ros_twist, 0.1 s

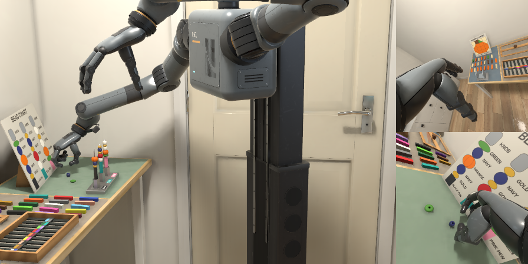R 467 -604 40, 6 2 -100, 99 14 6, 13, tips 17 26 107, 26 67 109, 6 44 75, -13 40 67. L 464 274 470, 6 -1 -100, -100 0 -6, 96, tips 17 13 122, 29 -106 123, 6 -107 125, -18 -107 121. Base. Camera 723 1416 639, -36 -90 -23, -93 38 -2

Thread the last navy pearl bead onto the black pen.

right_twist: {linear: {x: -0.010, y: 0.006, z: -0.036}, angular: {x: 0.00, y: 0.00, z: 0.00}}
right_gripper: {position: 0.013}
right_thumb: {thumb_x: 0.000, thumb_y: 0.000, thumb_z: 0.000}
right_index: {index_x: 0.000, index_y: 0.000, index_z: 0.000}
right_middle: {middle_x: 0.000, middle_y: 0.000, middle_z: 0.000}
right_ring: {ring_x: 0.000, ring_y: 0.000, ring_z: 0.000}
left_twist: {linear: {x: 0.000, y: 0.000, z: 0.000}, angular: {x: 0.00, y: 0.00, z: 0.00}}
left_gripper: {position: 0.096}
left_thumb: {thumb_x: 0.000, thumb_y: 0.000, thumb_z: 0.000}
left_index: {index_x: 0.000, index_y: 0.000, index_z: 0.000}
left_middle: {middle_x: 0.000, middle_y: 0.000, middle_z: 0.000}
left_ring: {ring_x: 0.000, ring_y: 0.000, ring_z: 0.000}
cmd_vel: {linear: {x: 0.000, y: 0.000}, angular: {z: 0.00}}
